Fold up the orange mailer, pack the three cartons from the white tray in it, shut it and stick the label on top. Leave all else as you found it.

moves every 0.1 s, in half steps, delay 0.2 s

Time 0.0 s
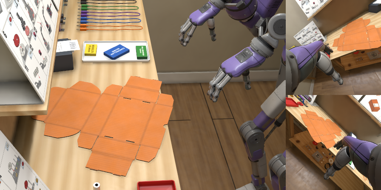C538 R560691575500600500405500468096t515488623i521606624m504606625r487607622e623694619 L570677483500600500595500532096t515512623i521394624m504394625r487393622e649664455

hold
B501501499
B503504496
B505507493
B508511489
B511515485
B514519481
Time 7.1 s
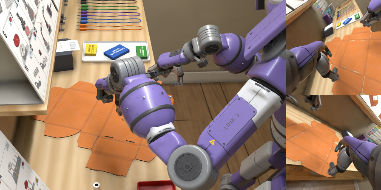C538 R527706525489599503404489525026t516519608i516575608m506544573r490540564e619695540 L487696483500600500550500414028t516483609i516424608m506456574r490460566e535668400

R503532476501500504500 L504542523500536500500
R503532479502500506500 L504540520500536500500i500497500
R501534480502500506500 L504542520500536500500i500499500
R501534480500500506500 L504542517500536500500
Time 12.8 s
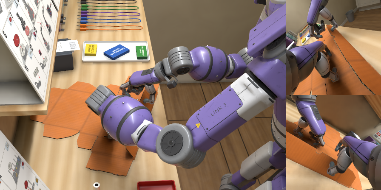C538 R504721522487599503404486525028t517518606i516577608m506544574r490540566e601694544 L489731496497600499475498403030t515484607i516423607m506456574r490460566e530672421

R566498530500462500500t500504499i500497499m500500497r500500497
R568508539500460500500t500504500i500498500 Li498494506
R559514547500462500500t500503500i500498500
R539512535499474498500t500503500i500497500m500500499
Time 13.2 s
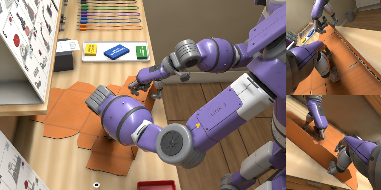C538 R513721527486599501401486503023t516521606i517573607m506544572r490540564e611690559 L489731496498600499475498403030t516484607i516422607m506456574r490460566e530672421

R514508517499488498500t501504499i501496499 Lt500504499
Rt501499500i500500501m500500504r500500503 Li498493506
Rt501505499i501494499m500500502r500500502
Rt500498501i500501501m500500503r500500503 L500542484492500499500
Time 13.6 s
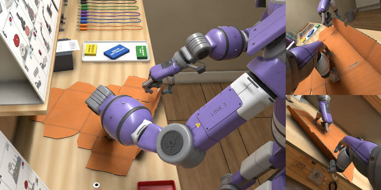C538 R522723534486599498402486484017t517525606i517570606m506544570r490540563e619681573 L489731496498600499475498403030t516484607i516422607m506456574r490460566e530672421

R497502500
Ri499503501
R499504498
hold
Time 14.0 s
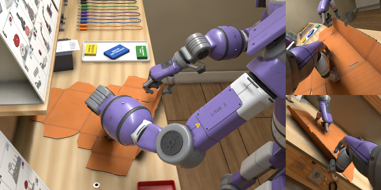C538 R522723534486599498402486484017t517525606i517569607m506544574r490540566e619681573 L489731496498600499474498403030t516484607i516422607m506456574r490460566e530672421

hold
hold
R506512519500484500500t500501500
R512518538500468500500t500504499i500496499m500500499r500500499
